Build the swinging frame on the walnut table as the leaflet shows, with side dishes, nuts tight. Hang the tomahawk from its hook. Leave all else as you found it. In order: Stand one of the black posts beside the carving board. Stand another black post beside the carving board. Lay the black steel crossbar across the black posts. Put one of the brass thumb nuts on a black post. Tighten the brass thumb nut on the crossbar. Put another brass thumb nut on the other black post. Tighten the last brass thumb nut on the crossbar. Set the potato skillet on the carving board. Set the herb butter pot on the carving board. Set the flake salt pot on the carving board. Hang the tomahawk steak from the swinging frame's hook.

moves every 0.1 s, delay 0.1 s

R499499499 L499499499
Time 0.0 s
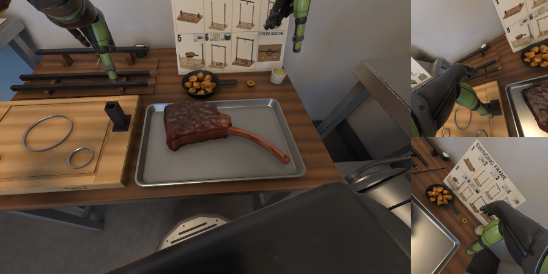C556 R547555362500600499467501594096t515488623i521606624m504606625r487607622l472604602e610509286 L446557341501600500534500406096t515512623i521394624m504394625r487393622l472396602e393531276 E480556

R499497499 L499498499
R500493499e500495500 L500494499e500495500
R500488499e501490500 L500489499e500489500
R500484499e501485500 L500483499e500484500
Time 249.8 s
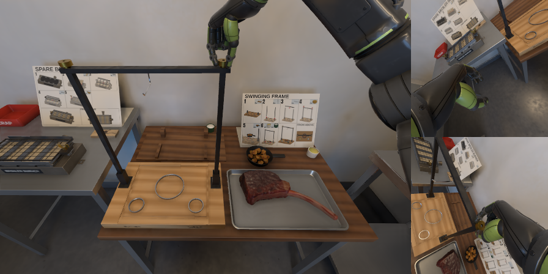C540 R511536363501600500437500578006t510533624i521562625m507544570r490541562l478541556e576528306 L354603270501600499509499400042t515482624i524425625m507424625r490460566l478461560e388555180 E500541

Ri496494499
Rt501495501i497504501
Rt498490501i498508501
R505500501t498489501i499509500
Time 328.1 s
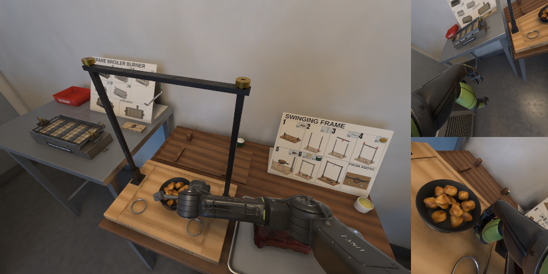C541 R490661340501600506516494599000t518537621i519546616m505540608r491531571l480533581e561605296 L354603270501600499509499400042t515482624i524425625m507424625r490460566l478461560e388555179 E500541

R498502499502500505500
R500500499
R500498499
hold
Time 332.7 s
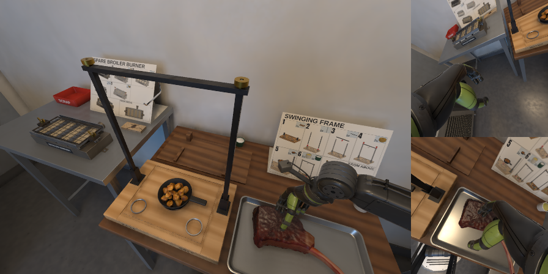C540 R564635314464585463534550580076t515501624i524592625m506592626r490540566l479539559e628574257 L354602270501600499509499400042t515482624i524425625m507424625r490460566l478461560e387555180 E500541

R550501522500508497500
R549500523501507496500
R549499523501507496500
R549498523501507495500
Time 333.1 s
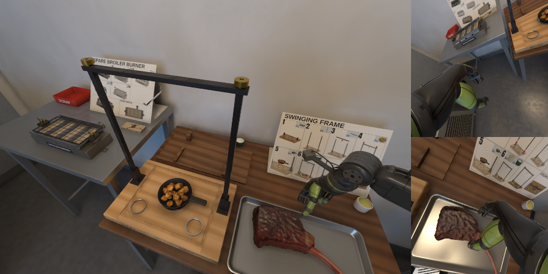C540 R588635324464587467546548575076t515501624i524592625m506592626r490540566l479539559e629570254 L354602270501600499509499400042t515482624i524425625m507424625r490460566l478461560e387555180 E500541

R549499523501507495500
R548499523501506495500
R549499522502506494500
R549500521503506493500
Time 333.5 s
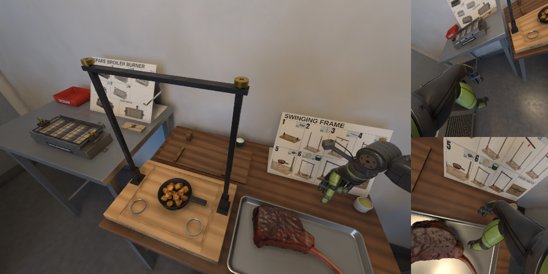C540 R607635333467590471555544571076t515501624i524592625m506592626r490540566l479539559e629571256 L354602270501600499509499400042t515482624i524425625m507424625r490460566l478461560e387555180 E500541

R549502519504506493500
R550503516505506492500
R550506513505506491500
R550511510506506490500e499500502
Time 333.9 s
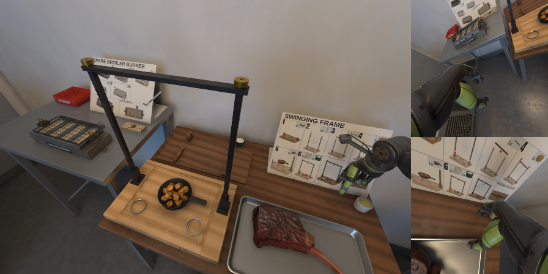C540 R629636341474594478565533568076t515501624i524592625m506592626r490540566l479539559e628572258 L354602270501600499509499400042t515482624i524425625m507424625r490460566l478461560e387555180 E500541

R549516505508505489500
R547520499509504488500
R543525493509503488500
R539526490509503488500
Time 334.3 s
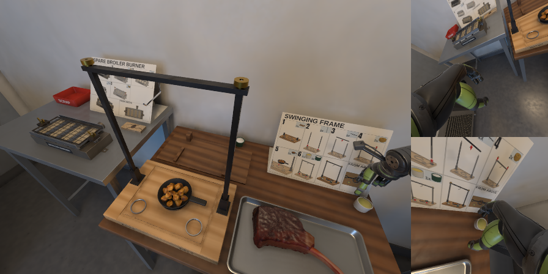C540 R650644342489599490574515566076t515501624i524592625m506592626r490540566l479539559e628573256 L354602270501600499509499400042t515482624i524425625m507424625r490460566l478461560e387555180 E500541

R528521491507502491500
R517514493505501494500
R508507496
hold
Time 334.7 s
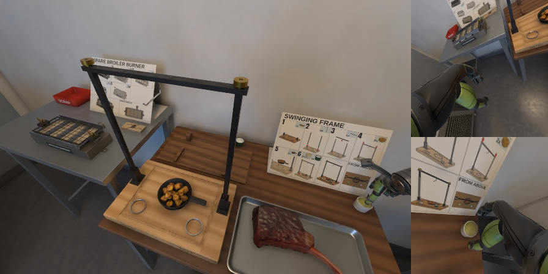C540 R661652339500600499576501565076t515501624i524592625m506592626r490540566l479539559e628575254 L354602270501600499509499400042t515482624i524425625m507424625r490460566l478461560e387555180 E500541

hold
hold
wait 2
R499500501
hold
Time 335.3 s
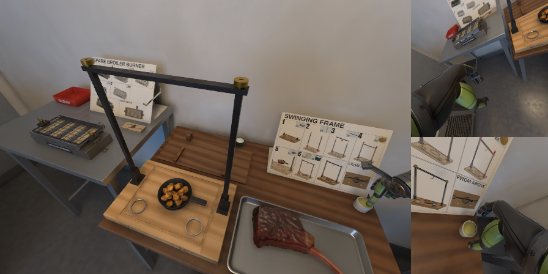C540 R661652339500600499576501565076t515501624i524592625m506592626r490540566l479539559e628575254 L354602270501600499509499400042t515482624i524425625m507424625r490460566l478461560e387555180 E500541

R499500501
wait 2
R500508500
R500518500500500499500
R499522500
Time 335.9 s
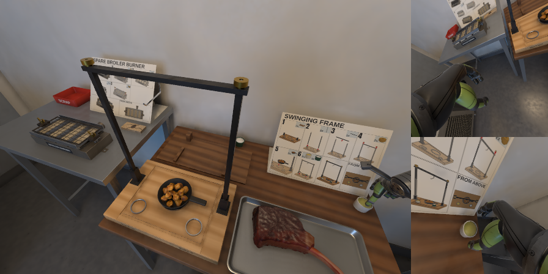C540 R661655339500600499576501565076t515501624i524592625m506592626r490540566l479539559e628577255 L354602270501600499509499400042t515482624i524425625m507424625r490460566l478461560e387555180 E500541

R499521501
R500519501
R500518500
R500515500
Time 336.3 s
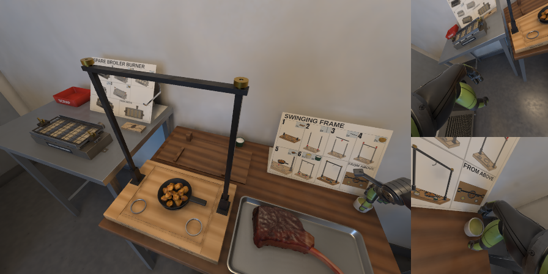C540 R661664339501600499576500565076t515501624i524592625m506592626r490540566l479539559e625582257 L354602270501600499509499400042t515482624i524425625m507424625r490460566l478461560e387555180 E500541

R500511500
R499506501
hold
R500499500
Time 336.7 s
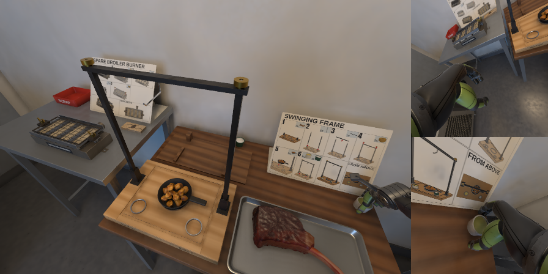C540 R661668339501600499576500565076t515501624i524592625m506592626r490540566l479539559e624584259 L354602270501600499509499400042t515482624i524425625m507424625r490460566l478461560e387555180 E500541

hold
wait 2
Rt500511500i500487500m500488500
hold
Rt500511500i500487500m500488500
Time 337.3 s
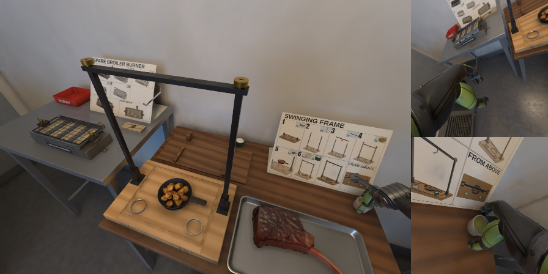C540 R661668339501600499576500565064t515507625i524585625m506586626r490540566l479539559e624584259 L354602270501600499509499400042t515482624i524425625m507424625r490460566l478461560e387555180 E500541

Rt500508500i500495500
Rt500503500i500497500m500501500
Rt500502500
Rm500497499
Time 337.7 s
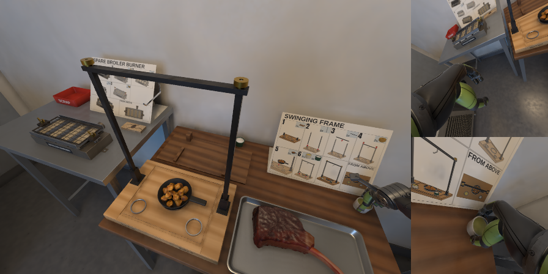C540 R661668339501600499576500565050t515514625i524578625m506581626r490540566l479539559e624584259 L354602270501600499509499400042t515482624i524425625m507424625r490460566l478461560e387555180 E500541

Rt500507499i500496500m500492499r500500498l500501498
Rt501513498i499493499m500490498r500500497l501500497
Rr500500497l501500497
Rt501515498i499492499m500491498r500500497l501500497
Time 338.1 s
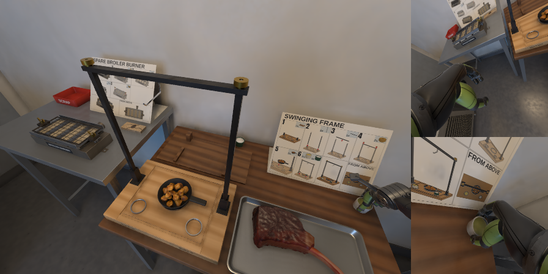C540 R661668339501600499576500565046t515516624i523576625m507577625r490540563l479539557e624584259 L354602270501600499509499400042t515482624i524425625m507424625r490460566l478461560e387555180 E500541

Rt500513498i500493499r500500497
Rt500512498m500492498r500500497l500500498
Rt500511499i500495500m499494499r500500497l500500498
Rt500510499l500501498
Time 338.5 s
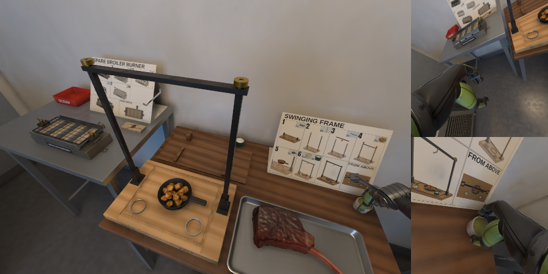C540 R661668339501600499576500565046t515515624i524575625m507577625r490540560l479539554e624584259 L354602270501600499509499400042t515482624i524425625m507424625r490460566l478461560e387555180 E500541

R499491500t500509499i499496499m500495499r500501497l500501498
R499475500t500507499i499497499
R495461498500497500500t500506500i499498500m500496500r500501499l500501499
R487454494500493500500i500498500r499502500l500501500
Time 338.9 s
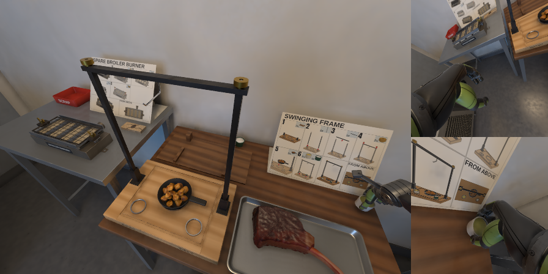C540 R660659339501600499575500566047t515515624i524575625m506577625r490541557l479541552e627578255 L354602270501600499509499400042t515482624i524425625m507424625r490460566l478461560e387555180 E500541

R478454490500490500500t501508499i500497500m500496499
R471456488500487500500t501507499
R466460487500485501500t500505499i500498500r500500501l500500501
R463464486500484501500m500497499
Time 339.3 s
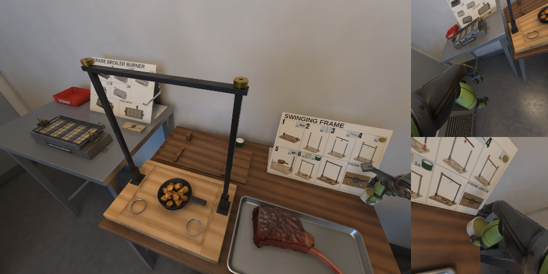C540 R649641334501600500562499578047t515514624i524575626m506577625r490542558l478541552e632564244 L354602270501600499509499400042t515482624i524425625m507424625r490460566l478461560e387555180 E500541

R461468485499483500500r500499501l501499501
R459471485499482500500t500508499i499497499m500496499
R467478489500485501500t500509499
R483489495m500495499r500501499l500500499
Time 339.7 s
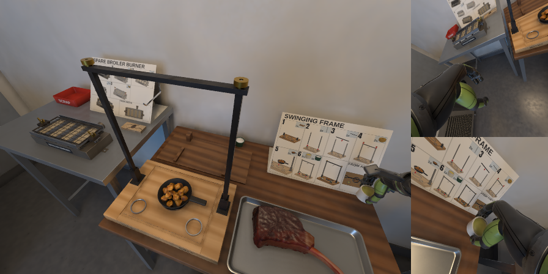C540 R633629328502600500542499591047t515515624i524575625m506577625r490541559l479540553e633553236 L354602270501600499509499400042t515482624i524425625m507424625r490460566l478461560e387555180 E500541

Rt500510499i500496500l500501499
R499500501t501511499i500495500m500494499r500501498
Rr500501498l500501499
Rt500510499
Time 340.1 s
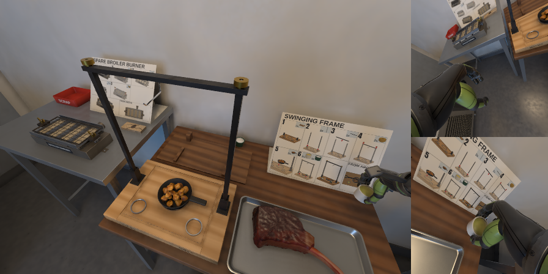C540 R632629328501600500541500591046t515515624i524575626m507577626r490543557l478541552e633552235 L354602270501600499509499400042t515482624i524425625m507424625r490460566l478461560e387555180 E500541

Rt500507499i499497499m500495499 B499504500
Rt500506499m500496499r500500501 B496515501
Rt500504500i499498500r500499502l501499501 B491530502
Rt500506500i500498500l501499502 B488541503
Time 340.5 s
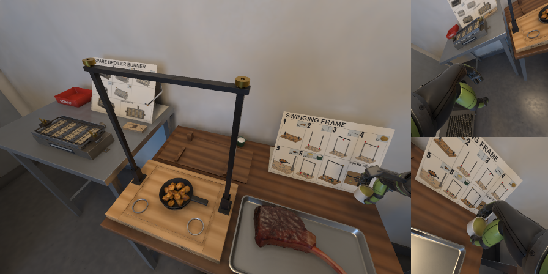C541 R631630328500600500541500591047t515514624i524575625m507577625r490542558l478541552e630552235 L353601270500600499509499400042t515482624i524425625m507424625r490460566l478461560e384555179 E500541

Rt500510499i500496499m500495499 B487545503
Rr500500499l500501500 B488542502
Rt500508499l500500499 B491531502
Ri499497500l500500499 B495515501
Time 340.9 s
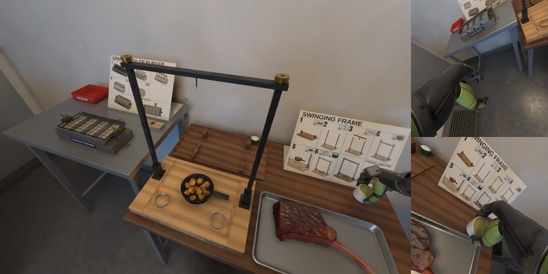C540 R633627328502600500541499591046t515515624i524575625m507577625r490542558l478541553e636552236 L355604271502600499509499400042t515482624i524425625m507424625r490460566l478461560e390555181 E500541

hold
R508505503499500501500t501509499
Rt501508499
hold
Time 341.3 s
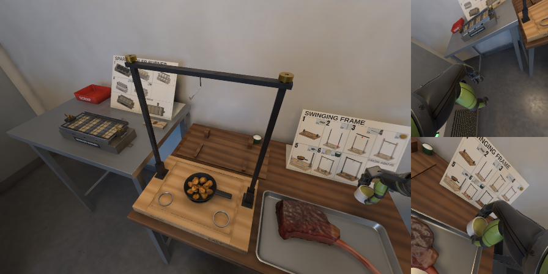C540 R632630328500600499541501591046t515515624i523575625m507577625r490542558l478541552e632553236 L354602270500600499509499400042t515482624i524425625m507424625r490460566l478461560e386555180 E500541

Rt500507499m500496499
hold
hold
Rt500509499
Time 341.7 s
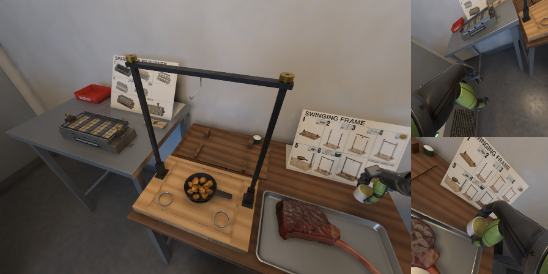C540 R632628328501600500541500591047t515514624i523575625m507577625r490542558l478541552e634552236 L354603270501600499509499400042t515482624i524425625m507424625r490460566l478461560e388555180 E500541

hold
R499500500
R483501495500493500500
R463502489500485500500
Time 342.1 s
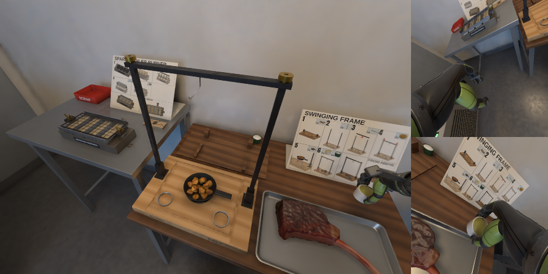C540 R629629327501600500537500593047t515515624i523575625m507577625r490542558l478541552e633552235 L354602270501600499509499400042t515482624i524425625m507424625r490460566l478461560e387555180 E500541

R451502486500481500500
R448501485500481500500
R447503486499481500500
R447505487499480500500
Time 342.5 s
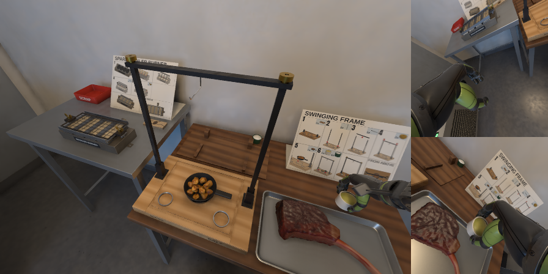C540 R608630321501600500510500599047t515515624i523575625m507577625r490542558l478541552e633550234 L354602270501600499509499400042t515482624i524425625m507424625r490460566l478461560e387555180 E500541

R447507488500480500500
R447509488500481500500
R446510488500482501500
R447510489500481501500t500508500m500495499
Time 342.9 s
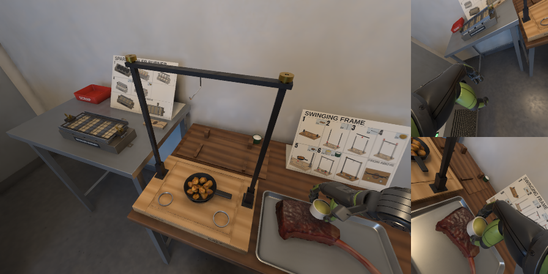C540 R585634316501600500482500598047t515515624i523575625m507577625r490542558l478541552e633555238 L354602270501600499509499400042t515482624i524425625m507424625r490460566l478461560e387555180 E500541

R447510490499481500500
R446510490499481500500
R446507491500482500500
R446505492500482500500t500506499m500496499
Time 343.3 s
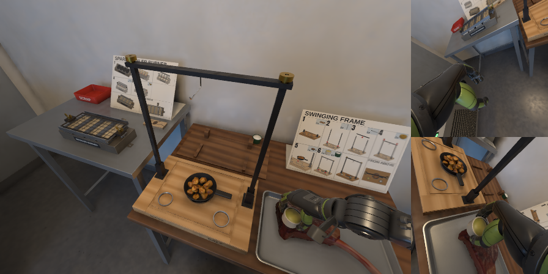C540 R562638311501600500455501589047t515515625i523575625m507577625r490542558l478541552e631570246 L354602270501600499509499400042t515482624i524425625m507424625r490460566l478461560e387555180 E500541

R446501494500482500500t500505499i500498499r500500501l501500501e485535530
R446498496500482501500r500500502
R445495499500484501500t500507499i500498500l500500502
R445493501500485500500t500511499i500496500m500495499l500500501
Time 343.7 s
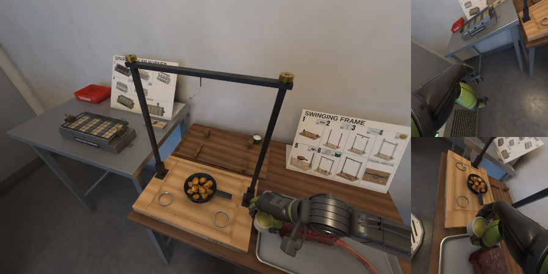C540 R538638310501600500434500575047t515514624i524575625m507577625r490542559l479541553e623585260 L354603270501600499509499400042t515482624i524425625m507424625r490460566l478461560e387555180 E500541

R446490505500487500500t500513499i499495500m500494499r500501498l500500499
R447488508500490500500t500512499l500501498
R448490512500493501500t500509499i499496499r500501497
R449491516500495501500t500507499i500497499m500495498e454513541
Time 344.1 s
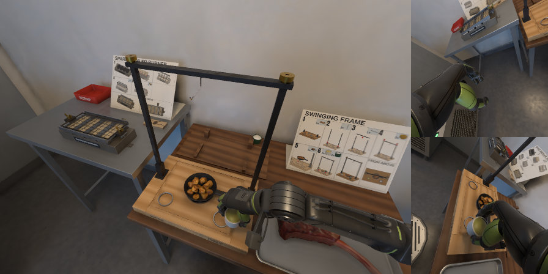C540 R515634313501600500423500563046t515515624i524575625m507577626r490543557l478542552e607596278 L354603270501600499509499400042t515482624i524425625m507424625r490460566l478461560e387555180 E500541

R450495520t500505500i500498500m500496499r499500500
R451498522500501500500r500499502l501499501
R452503524500503501500t501508499i500497500m500496499
R452506526500505501500t501507499
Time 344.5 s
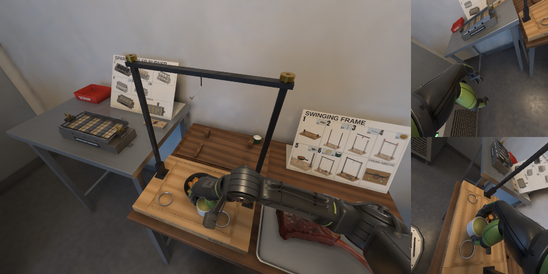C540 R493633322501600499422501563047t515514625i524575626m507577625r490542558l479541553e585600292 L354602270501600499509499400042t515482624i524425625m507424625r490460566l478461560e388555180 E500541

R454510527500506501500t501506499
R455513527500507501500i499498499l500500501
R457516527501508501500r500500501
R457518527501508501500t500508499i499497499
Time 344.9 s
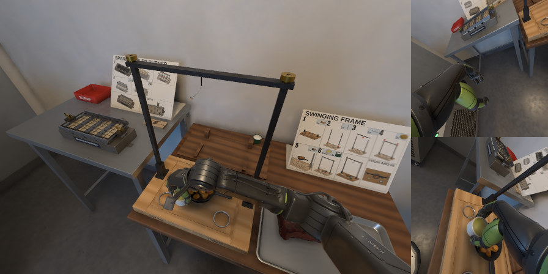C540 R473639334501600499429501570047t516514624i524575625m507577625r490542559l478541554e564603297 L354602270501600499509499400042t515482624i524425625m507424625r490460566l478461560e388555180 E500541

R461524525501508501500t500511499i500496500m500495499r500500499l500500499
R467529522501507501500t500513499i500495500m500494499e459497501
R480529514501505501500r499501498l500501498e475494503
R494523506t500510499r499501498e491494503
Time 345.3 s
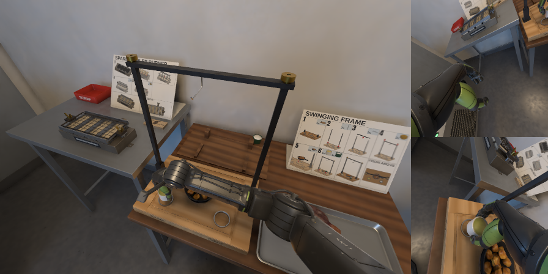C540 R459651343501600499436501576046t515515625i524575625m507577625r490542558l478541553e548601298 L355603270501600499509499400042t515482624i524425625m507424625r490460566l478461560e388555180 E500541

R502514501t500507499i499496499e499497502
Rt500505500i499497500m500495499
Rt500504500i499498500m500496499r500499501l501499501
Rm500497499r500499503l501499502
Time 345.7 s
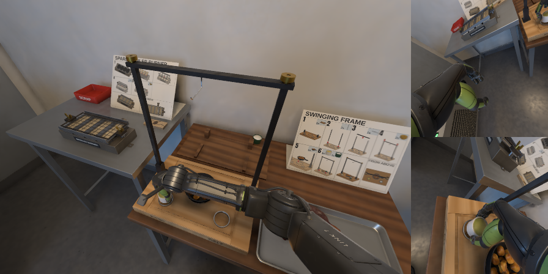C540 R459655343500600500436500577047t515514625i524575626m507576625r490543557l478541552e548601299 L354603270501600499509499400042t515482624i524425625m507424625r490460566l478461560e388555180 E500541

Rt500504499r500499503l501499503
Rt500505499r500499503
Rt500507499
R502499499t501509499i500497499m500496499r501500500
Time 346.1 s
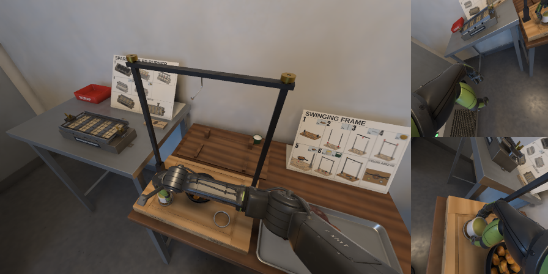C540 R459655343500600500436500577047t515514624i524575626m507577625r490541561l479540555e548601299 L355603270501600499509499400042t515482624i524425625m507424625r490460566l478461560e388555180 E500541

Rr500501498l500500499
hold
Rl500500498
Rt500510499m500495499r500500499l500501499
R501499499500500499500r500501498l500501499
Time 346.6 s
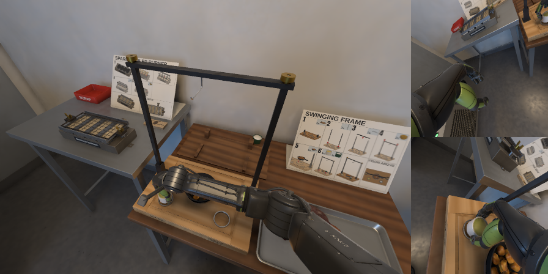C540 R460655343500600500436500577046t515514624i524575625m507577625r490542559l478541553e548601299 L354603270501600499509499400042t515482624i524425625m507424625r490460566l478461560e388555180 E500541

R500502499501499498500l500501499
R500504500t500509500e496495503
R500505501e497493505
R500504502e497494504
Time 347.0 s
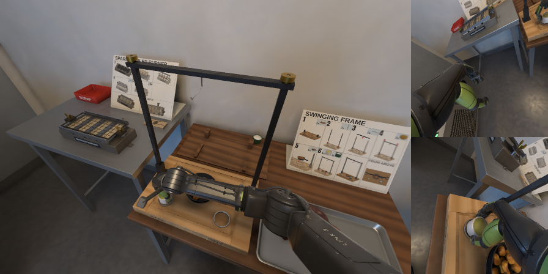C540 R459657343502600501436501576046t515515625i524575625m507577625r490543557l478542552e547599300 L354603270501600499509499400042t515482624i524425625m507424625r490460566l478461560e388555180 E500541

R499503499t500507499e496495503
R499502497t500506499i499498500m500496499e497495503
R501501497r500499501l501499501e499496503
R503500498t500507499e501496503
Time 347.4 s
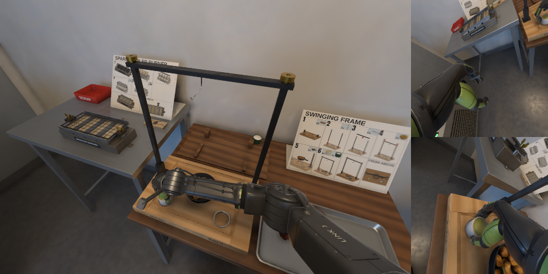C540 R459658343502600501436501576047t515514625i523575625m507576625r490542557l478541552e547598301 L354603270501600499509499400042t515482624i524425625m507424625r490460566l478461560e388555180 E500541

R504500499t500509499
R504500501i500497499
R501499502m500495499
R500499502
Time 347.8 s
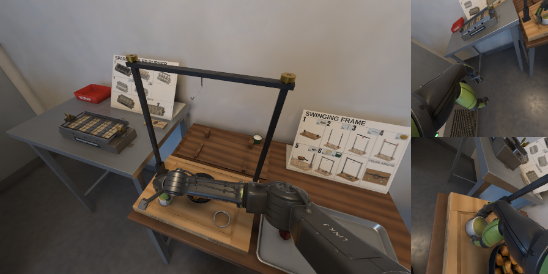C540 R460659343502600500436501576046t515515624i524575625m507577625r490542558l479541553e548597302 L355603270501600499509499400042t515482624i524425625m507424625r490460566l478461560e388555180 E500541

R500500500t500510499i499496500m500494499r500501499l500501499
R500500499
Rt500509499r500501498
Rm500495499l500500499
Rt500508499
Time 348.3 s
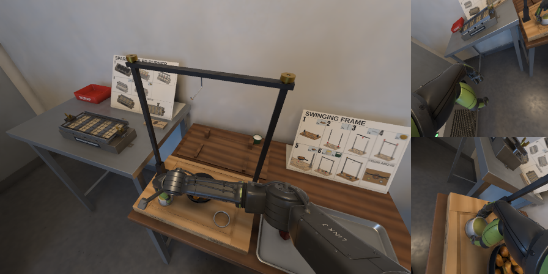C540 R459659343502600501436501576046t515515624i523575625m507577625r490543556l478541551e547597301 L354603270501600499509499400042t515482624i524425625m507424625r490460566l478461560e388555180 E500541

Rt500507499i500497499m500496499
R501500499t500504500i500498500m500497500
Rt500501500i500499500m500499500
R501499499t500499500i500502500m500502500
Rt500497500i500504500m500504500
Rt500492500i500510500m500508500r500499502l500500501
Rt500487500i500515500m500513500r500497503
Rt500491500r500498506l501498505
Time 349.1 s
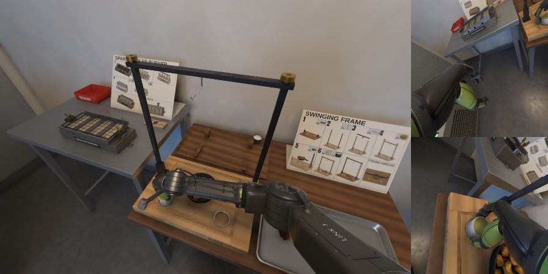C540 R459659343502600500436501576064t515506625i524585625m506585626r490541558l478541552e547597301 L354603270501600499509499400042t515482624i524425625m507424625r490460566l478461560e388555180 E500541

Rt500496500i500506500r500499504l501499503
Rr500500503l501498504
Rr500500502l501498503
Rr500500502
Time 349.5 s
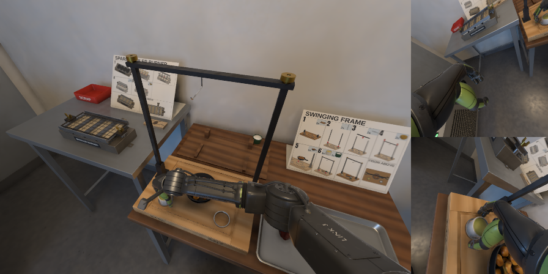C540 R459659343502600500436501576075t515502624i524591625m507592625r490540563l479538557e547597301 L354603270501600499509499400042t515482624i524425625m507424625r490460566l478461560e388555180 E500541

Rr500500502l500500502
Rr500500502
Rr500500502
Rl500501501
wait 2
R507477496t500499500i500501500m500501500
R514456492501500502500
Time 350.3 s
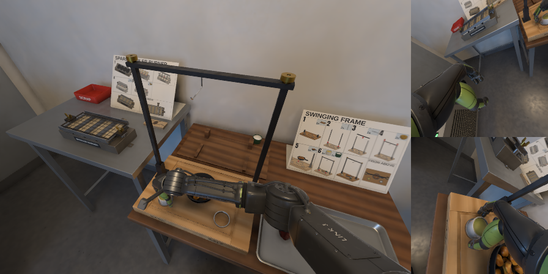C540 R460655342502600500436501576075t515502625i524591625m507592625r490540566l479539560e549596302 L355603270501600499509499400042t515482624i524425625m507424625r490460566l478461560e388555180 E500541

R525452486502501503500
R535461480501501504500e544491504
R542473475500502505500e550496497
R546483472499504505500e553502489
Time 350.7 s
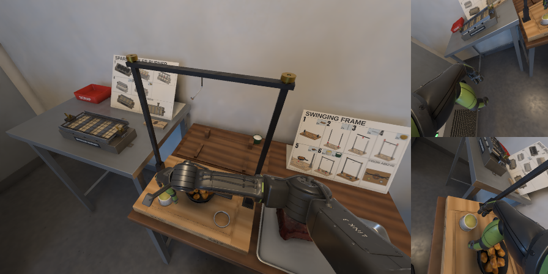C540 R471640336496600503436496577076t515501625i524592625m507592625r490540566l479539560e567593303 L355602270501600499509499400042t515482624i524425625m507424625r490460566l478461560e388555180 E500541

R549492471499505505500e552505482
R550498471499506505500e552506477
R551503472498506505500e552505472
R552506474497507505500e551503467
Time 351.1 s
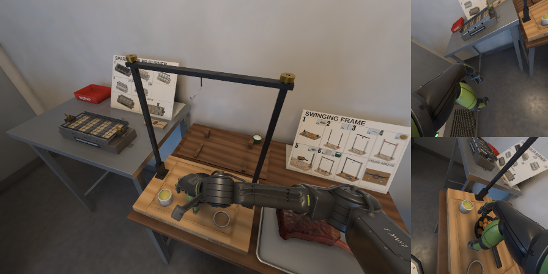C540 R490637324489599503443491582076t515501625i524592625m507592625r490540566l479539560e590595293 L354603270501600499509499400042t515482624i524425625m507424625r490460566l478461560e388555180 E500541

R552507476497507505500e550498463
R553508478497508504500e549493460
R554508482497508504500
R554507486497509504500
